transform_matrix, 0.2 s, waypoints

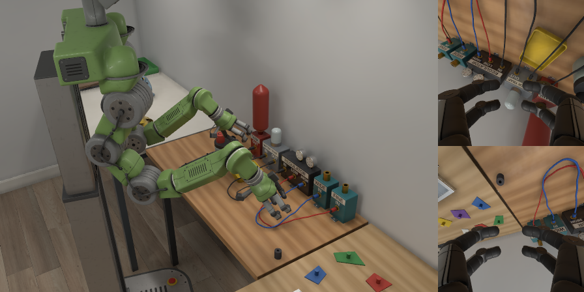R 489 -331 197, 58 -5 -81, 16 99 6, 33, tips 19 -25 131, 18 25 130, -18 25 130, -18 -25 130. L 506 121 196, 64 -11 -76, -34 85 -41, 33, tips 18 25 131, 18 -24 131, -18 -25 131, -18 25 131. Base. Camera 56 -1333 1061, 20 84 -51, 97 -26 -5
right matrix: -0.800 0.158 0.579 0.489 0.161 0.986 -0.045 -0.331 -0.578 0.057 -0.814 0.197; gripper: 0.033; thumb: 0.019 -0.025 0.131; index: 0.018 0.025 0.130; middle: -0.018 0.025 0.130; ring: -0.018 -0.025 0.130
left matrix: -0.685 -0.340 0.644 0.506 -0.523 0.845 -0.110 0.121 -0.507 -0.412 -0.757 0.196; gripper: 0.033; thumb: 0.018 0.025 0.131; index: 0.018 -0.024 0.131; middle: -0.018 -0.025 0.131; ring: -0.018 0.025 0.131
base: 0.000 0.000 0.000

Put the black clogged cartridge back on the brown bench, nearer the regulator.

right matrix: -0.800 0.157 0.578 0.491 0.160 0.986 -0.046 -0.331 -0.578 0.056 -0.814 0.196; index: 0.018 0.025 0.131; middle: -0.018 0.025 0.131; ring: -0.018 -0.025 0.131
left matrix: -0.687 -0.342 0.641 0.507 -0.523 0.845 -0.110 0.121 -0.504 -0.411 -0.760 0.195
base: -0.014 0.003 -0.001
